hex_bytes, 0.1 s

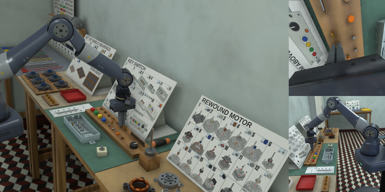R -52 702 1343, 0 100 0, -84 0 -55, 3. Base. Camera 747, 3 38 92, 100 -8 0

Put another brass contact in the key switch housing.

8028047EC800800800FFF800800800
